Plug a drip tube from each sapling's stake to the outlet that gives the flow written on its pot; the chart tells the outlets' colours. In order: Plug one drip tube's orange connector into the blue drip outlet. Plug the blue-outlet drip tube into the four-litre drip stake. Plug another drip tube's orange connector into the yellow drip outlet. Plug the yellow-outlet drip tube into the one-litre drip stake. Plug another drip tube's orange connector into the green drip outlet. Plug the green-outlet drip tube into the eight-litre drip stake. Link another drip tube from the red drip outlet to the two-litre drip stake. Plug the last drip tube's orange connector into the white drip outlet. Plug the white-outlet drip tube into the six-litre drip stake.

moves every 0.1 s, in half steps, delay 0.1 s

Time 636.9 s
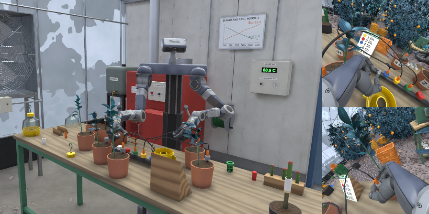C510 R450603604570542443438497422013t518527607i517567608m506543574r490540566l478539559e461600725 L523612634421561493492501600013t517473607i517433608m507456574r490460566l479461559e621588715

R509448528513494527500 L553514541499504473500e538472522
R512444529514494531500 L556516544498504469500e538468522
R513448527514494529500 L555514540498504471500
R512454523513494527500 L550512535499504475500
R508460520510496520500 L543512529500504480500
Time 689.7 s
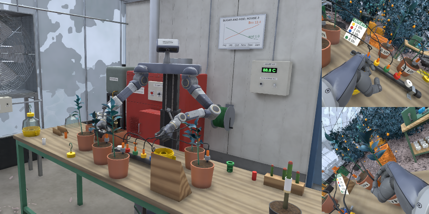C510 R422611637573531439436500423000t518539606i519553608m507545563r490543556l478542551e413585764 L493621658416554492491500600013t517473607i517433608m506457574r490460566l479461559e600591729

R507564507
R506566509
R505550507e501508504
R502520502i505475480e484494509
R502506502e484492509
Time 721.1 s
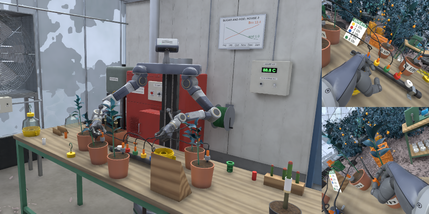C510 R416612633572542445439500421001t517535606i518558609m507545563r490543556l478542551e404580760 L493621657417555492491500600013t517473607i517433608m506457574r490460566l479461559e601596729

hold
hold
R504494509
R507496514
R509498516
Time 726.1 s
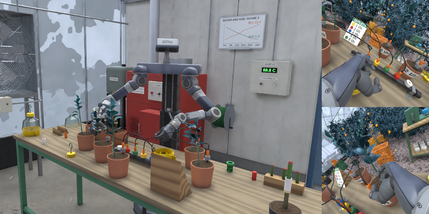C510 R416610647576539447443500418013t517527606i517567608m507544574r490541566l478539560e400583773 L493621657416554492491500600013t517473607i517433608m506457574r490460566l479461559e601595729

R537498487
R528500483
R516500489
hold
R502498502
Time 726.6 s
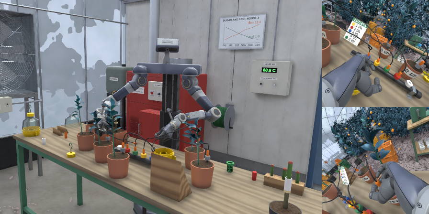C510 R422610644577538449444501417013t517527606i517567608m507544574r490541566l478539560e402583770 L493621657416554492491500600013t517473607i517433608m506457574r490460566l479461559e601595729

hold
hold
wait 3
R502500502
hold
hold
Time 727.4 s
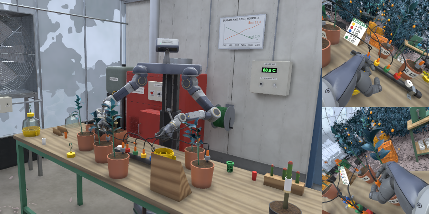C510 R422610644577538449444501417013t517527606i517567608m507544574r490541566l478539560e402583770 L493621657416554492491500600013t517473607i517433608m506457574r490460566l479461559e601595729

hold
R502496500t500505500i500495500
R502494498498498500500
R502494498i500495500
Ri501495500
Rt500501500i501495500
Rt500501500i501495500
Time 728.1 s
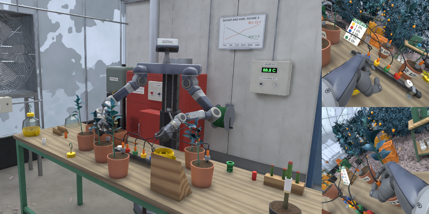C510 R423609643578537449445500416005t517532607i518561608m507544574r490541566l478539560e402584769 L493621657416554492491500600013t517473607i517433608m506457574r490460566l479461559e601595729

Rt500503500i500495500
Rt500504500i500495500
Ri500495500
Rt500503500i501495499
Rt500503500i501495499
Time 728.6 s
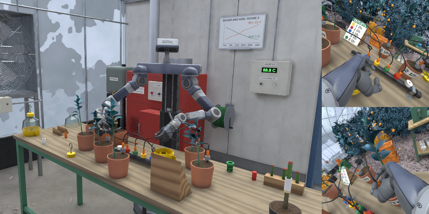C510 R423609643578537449445500416000t517536607i519554609m507544574r490541566l478539560e402584769 L493621657416554492491500600013t517473607i517433608m506457574r490460566l479461559e601595729

Ri501495498
Rt500505499i500499499
Rt500503498i500496498
Rt502513492i503487491m500500498r500500498l500500498
Rt503521484i505479483m500500497r500500497l501500497
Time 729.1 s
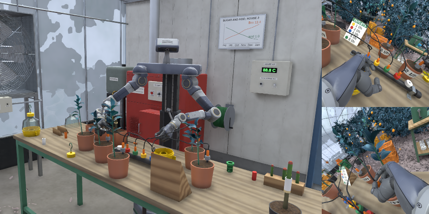C510 R423609643578537449445500416000t517537607i519553609m507544574r490541566l478539560e402584769 L493621657416554492491500600013t517473607i517433608m506457574r490460566l479461559e601595729

R502502502t504526480i506476479m500500497
R503508505t504525481m500500497r500500497l501501497
R503512505m500500497r500500497
R503514505m500500497l500500498
R502514502m500500497r500500497l500500498
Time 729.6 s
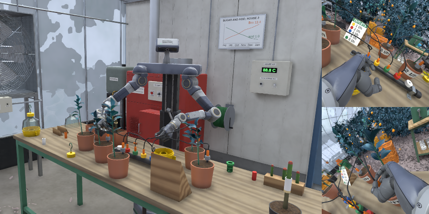C510 R423610643578537449445500417000t518539606i519552608m507544569r490541561l479540555e403585769 L493621657416554492491500600013t517473607i517433608m506457574r490460566l479461559e601595729

R502514502i506476481m500500497l500500498
Rt504523484i506477482m500500497r500501497l500501498
Rt503521486i505479484m500500497l500501498
Rt503519488i505481487
R502508502t502515491i503485490m499500500r499500500l500500501
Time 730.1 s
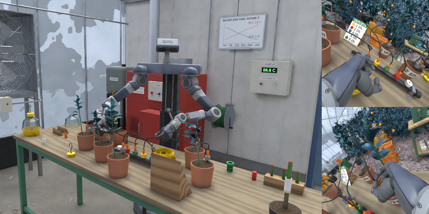C510 R423610643578537449445499417000t518539606i519552608m507544564r490541558l479541552e403585769 L493621657416554492491500600013t517473607i517433608m506457574r490460566l479461559e600595728

R500502500t501504497i501498496m500498503r500498503l501499504
R500500500t500492502i499511500m500500506r500499506l500499503
Rt500489501i498515500m500500505l500499506
Rt499487502i498515501m500500506r500500503
Rt499492500i498507500m500500505r500500502
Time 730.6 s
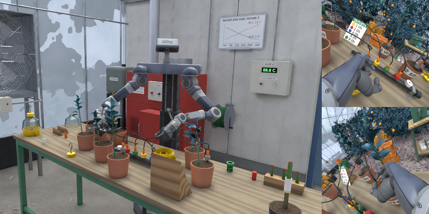C510 R423610643578537449445500416008t518531607i518564607m507544570r490540563l478539557e403584769 L493621657416554492491500600013t517473607i517433608m506457574r490460566l479461559e601595729

R497494505t500498500i500501500r500500502
R490492510t500501500
R483488515e488488510
R476486520r500500501
R480488516
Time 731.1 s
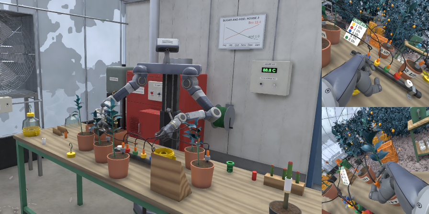C510 R420609645578537449445500416013t517527607i518567607m507544574r490540565l478539559e401583771 L493621657416554492491500600013t517473607i517433608m506457574r490460566l479461559e601595729

hold
hold
hold
R516504493500502500500
R527510487
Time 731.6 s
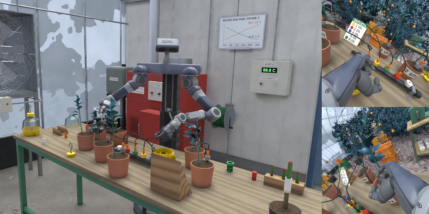C510 R418608646577537449445500417013t517527607i518567607m507544574r490540566l478539559e401583772 L493621657416554492491500600013t517473607i517433608m506457574r490460566l479461559e601595729

R527508489
R516502493
R509498498
R504498501
hold
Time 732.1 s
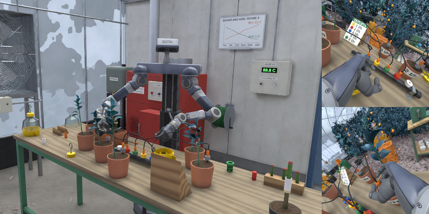C510 R423609644577537448444500417013t517527607i518567607m507544574r490540566l478539559e402583770 L493621657416554492491500600013t517473607i517433608m506457574r490460566l479461559e601595729

hold
Rt500504500i500496501
hold
Rt500504500i500495500
Rt500503500i501494500
Ri501494500
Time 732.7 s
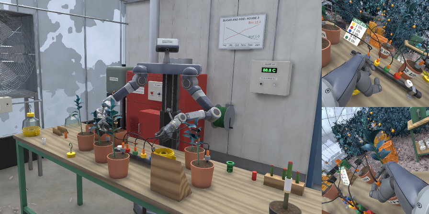C510 R423609643577537448444500417007t518531607i518562608m507544574r490540566l478539559e402583770 L493621657416554492491500600013t517473607i517433608m506457574r490460566l479461559e601595729

Rt500502500i501495500
Rt500502500i500494500
Rt500503500i500495500
Rt500503499i501494499
Rt500503500i501494499
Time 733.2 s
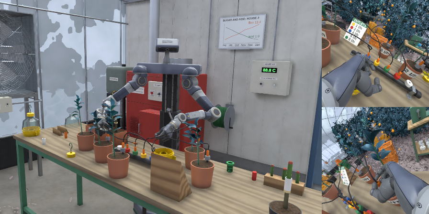C510 R423609643577537448444500417000t517535607i519554609m507544574r490540566l478539559e402583770 L493621657416554492491500600013t517473607i517433608m506457574r490460566l479461559e601595729

Rt500504499i501494498
Rt500504500i500497499
Rt500505499i500499499
R502498502500500502500t501506497i502493496
Rt502515490i504484488m500500497r500500498l501500498
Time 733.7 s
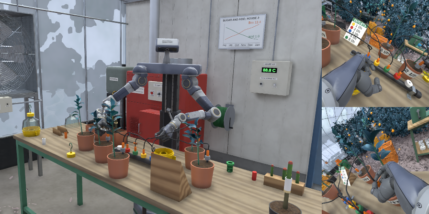C510 R423609644577537448444500417000t517537607i519553609m507544574r490540566l478539559e402583770 L493621657416554492491500600013t517473607i517433608m506457574r490460566l479461559e601595729

Rt504523482i506476480r500500497
Rt504525480i505475477m500500497l501500497
Rt504525481i506476478m500500497r500500497
Ri506476479m500500497r500500497l501500498
Rm500500497r500500497l500500498
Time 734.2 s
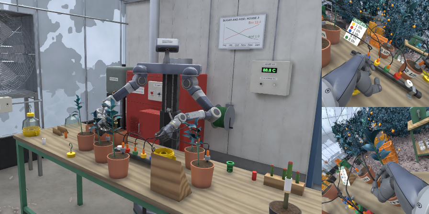C510 R423609643577538448444500417000t518538606i519552608m507544570r490540562l479539556e402583769 L493621657416554492491500600013t517473607i517433608m506457574r490460566l479461559e601595729

Rm500500497r500500497l500500498
Rm500500497r500500497l500500498
Rm500500497l500501498
Rm500500497r500501498l500501498
hold
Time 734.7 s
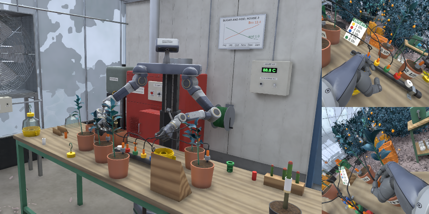C510 R423609643577538448444500417000t518539606i519552608m507544565r491540558l479540553e402583770 L493621657416554492491500600013t517473607i517433608m506457574r490460566l479461559e601595729

Rm500501498l500501499
Rr499501499l500501499
hold
R501498504r499501499l500501499
R501504504r500501499
R503508505r500502499
R503512505
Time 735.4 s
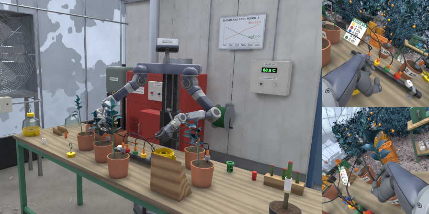C510 R423610643577537448444499417000t518539606i519552608m507545563r490542556l478542551e402584770 L493621657416554492491500600013t517473607i517433608m506457574r490460566l479461559e601595729

R503516505
hold
R503514505502500500500
hold
hold
